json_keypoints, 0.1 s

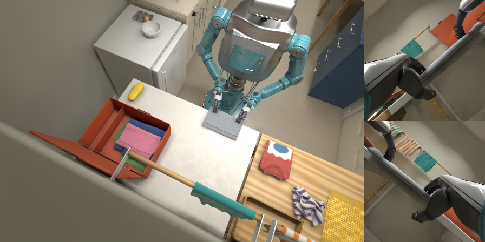R 422 -51 -11, 78 14 -61, 60 11 79, 63, tips 15 8 125, 21 86 125, 4 86 125. L 423 124 -10, 78 -14 -61, -60 10 -79, 59, tips 15 -12 124, 21 -86 125, 4 -86 125. Base. Camera 1135 9 1278, -38 -17 -91, -44 90 2
{"right": {"points": [329.0, -67.4, 62.7, 397.6, -55.6, -43.4, 447.4, -46.2, 22.1], "thumb": [15.0, 8.3, 124.6], "index": [21.3, 86.0, 125.2], "middle": [4.1, 86.1, 125.3]}, "left": {"points": [329.7, 140.3, 63.2, 399.3, 128.1, -41.6, 447.2, 120.1, 21.2], "thumb": [15.4, -11.9, 124.4], "index": [21.0, -86.2, 125.2], "middle": [4.0, -86.4, 125.3]}, "base": [0.0, 0.0, 0.000]}

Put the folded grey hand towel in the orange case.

{"right": {"points": [330.1, -67.7, 65.0, 400.8, -55.5, -38.2, 446.0, -47.1, 20.8], "thumb": [15.0, 11.5, 124.6], "index": [21.2, 81.3, 125.2], "middle": [4.1, 81.1, 125.2]}, "left": {"points": [331.2, 140.9, 65.4, 402.8, 128.2, -36.6, 446.2, 121.1, 20.1], "thumb": [15.4, -14.9, 124.4], "index": [20.9, -82.0, 125.1], "middle": [4.0, -81.4, 125.3]}, "base": [0.0, 0.1, 0.000]}
